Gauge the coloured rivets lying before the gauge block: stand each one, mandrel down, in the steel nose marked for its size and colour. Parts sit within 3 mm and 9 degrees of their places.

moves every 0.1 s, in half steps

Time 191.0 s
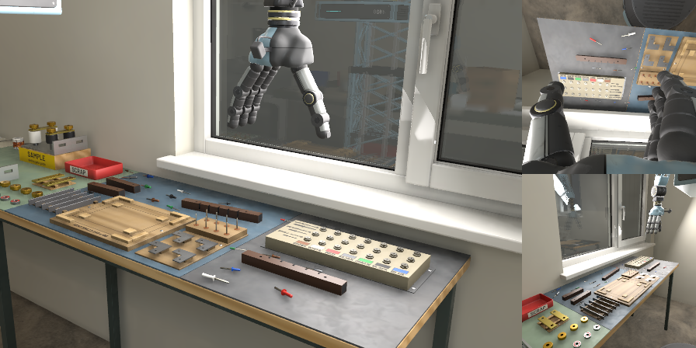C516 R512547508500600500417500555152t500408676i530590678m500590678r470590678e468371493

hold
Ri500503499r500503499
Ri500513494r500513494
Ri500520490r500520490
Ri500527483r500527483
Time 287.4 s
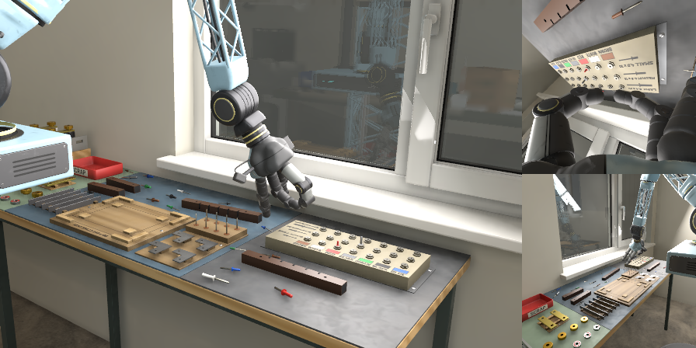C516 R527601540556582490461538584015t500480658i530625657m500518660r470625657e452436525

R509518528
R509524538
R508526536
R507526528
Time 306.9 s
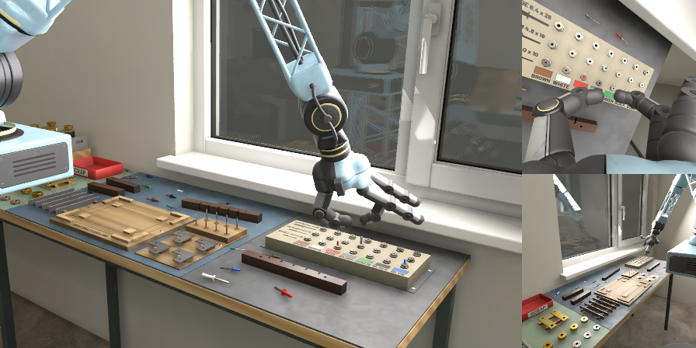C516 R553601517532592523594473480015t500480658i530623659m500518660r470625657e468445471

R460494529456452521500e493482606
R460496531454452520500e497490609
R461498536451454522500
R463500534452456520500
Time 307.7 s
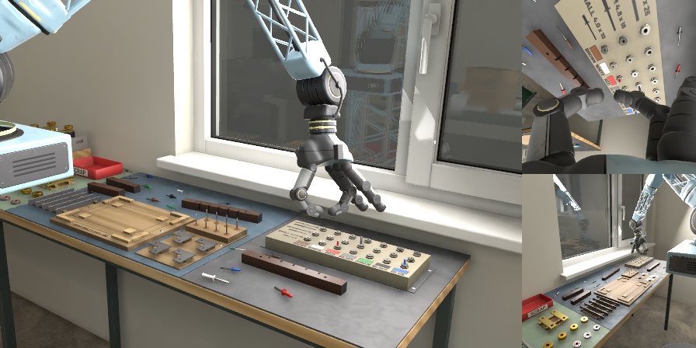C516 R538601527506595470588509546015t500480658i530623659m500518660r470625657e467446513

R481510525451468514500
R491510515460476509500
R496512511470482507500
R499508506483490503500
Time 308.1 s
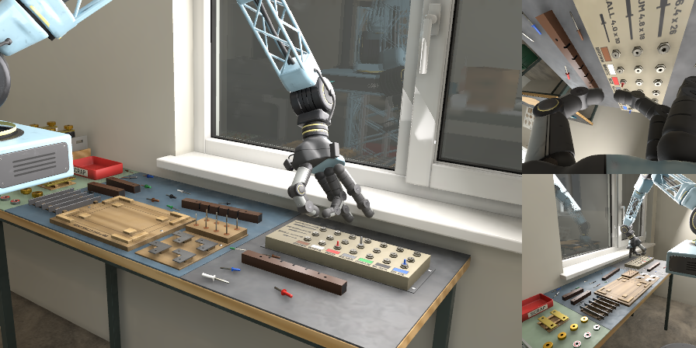C516 R536603530506586449579527555015t500480658i530623659m500518660r470625657e467453529

R500504502492496501500
hold
hold
hold
R513512496
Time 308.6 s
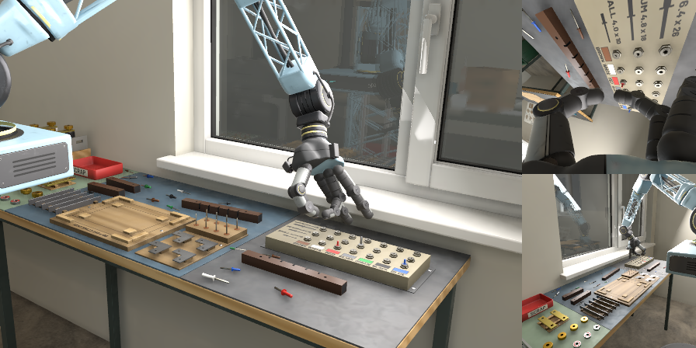C516 R536603530507585448579528555015t500480658i530623659m500518660r470625657e466455532

R525524494
R534532492
R533530496
R527528497
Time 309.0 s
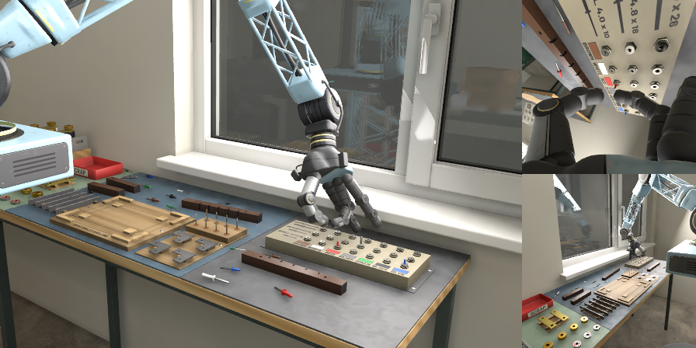C516 R541608529507585447579528555015t500480658i530623659m500518660r470625657e471461532

R522530500
R516526501
R510520500
R508514499
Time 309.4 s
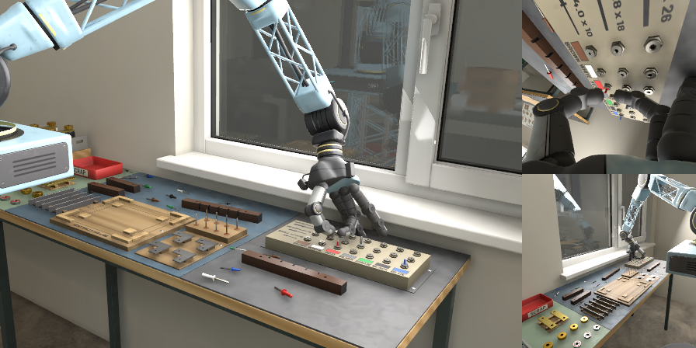C516 R546614529507585447579528555015t500480658i530623659m500518660r470625657e474466533

R504512501
R502508500i500502498
hold
Ri500503497
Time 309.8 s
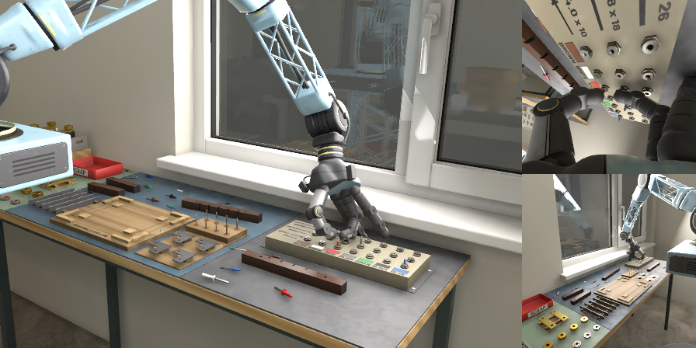C516 R546615529508585448579526555015t500480658i530622659m500518660r470625657e474467533

hold
Ri500504496
R500494500i500504495
R500478500
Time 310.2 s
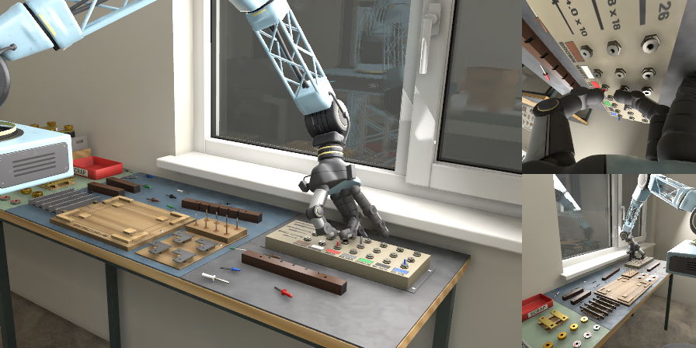C516 R547614529508585448579526556015t500480658i530622659m500518660r470625657e474466533

R488472508i500505495
R466480520i500504496
R461498526i500503497
R475512516
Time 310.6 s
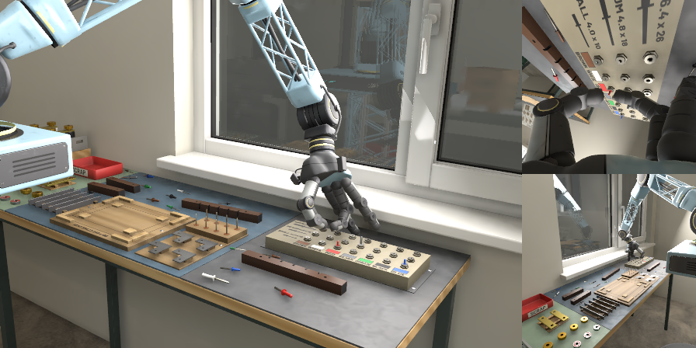C516 R541611532508585448579527555015t500480658i530621660m500518660r470625657e471463535

R493518503
R500514498i500503497
R493508505i500503497
R479502515i500499500
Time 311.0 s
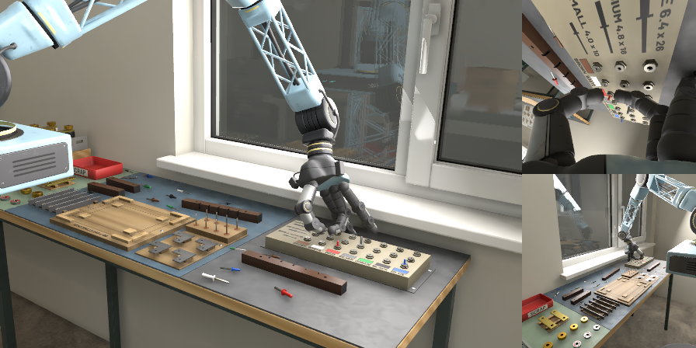C516 R540614533507585448579527555015t500480658i530620661m500518660r470625657e471464536

R468502523i500501499
R465500524i500504497
R468500521i500506495
R470500521i500505495
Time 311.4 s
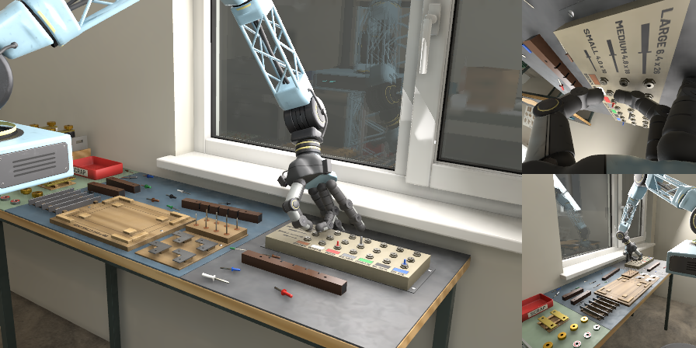C516 R533614537507585448579527555015t500480658i530622659m500518660r470625657e468463539

R469500523i500504496
R468498523
R468500521i500499500e491492506
R468500521i500504496
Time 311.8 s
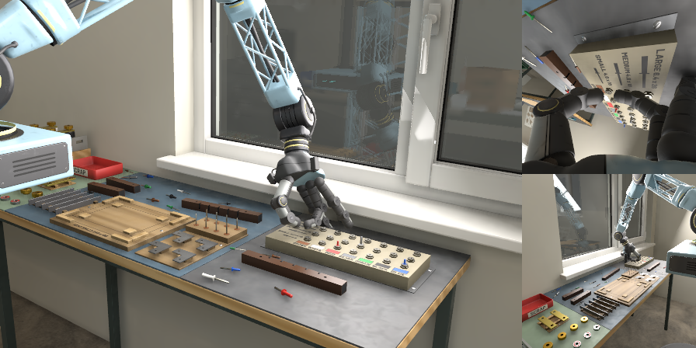C516 R527614542507585448579527555015t500480658i530619662m500518660r470625657e465461542

R470500521
R468500523
R468500523i500504496
R469500523i500503497
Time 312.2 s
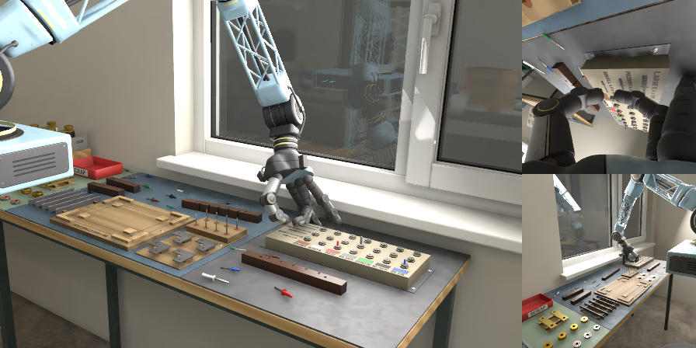C516 R520614546507585448579527555015t500480658i530620661m500518660r470625657e463459545

R469500523i500504496
R468500521i500505495
R468500521i500506494
R468500523i500507494
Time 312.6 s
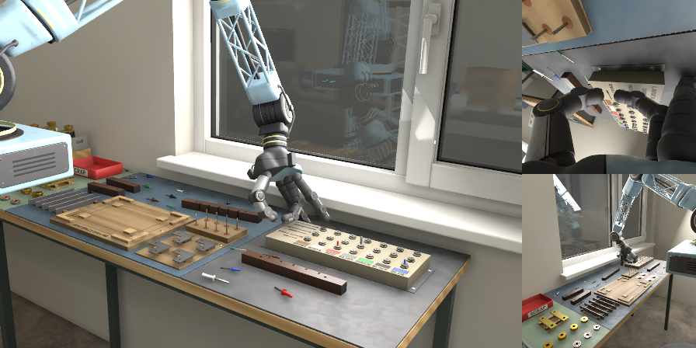C516 R514614551507585448579527555015t500480658i530620661m500518660r470625657e460458548

R476498518i500507493
R486496508
R494490501i500503497
R490482498i500504496
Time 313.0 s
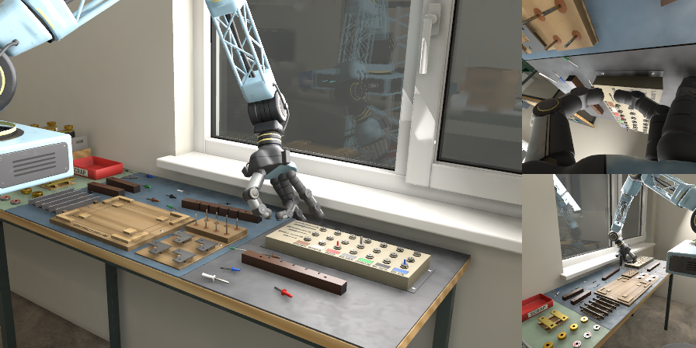C516 R511613552507585448579527555015t500480658i530622659m500518660r470625657e458457549

R486474498
R487468494i500504496
R490466490
R490464488e489472480
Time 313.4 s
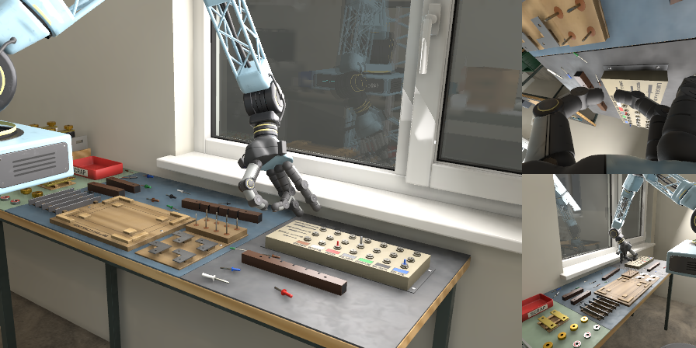C516 R508606551507585448579527555015t500480658i530622659m500518660r470625657e455452547

R493472493
R497486495
R498498500
hold
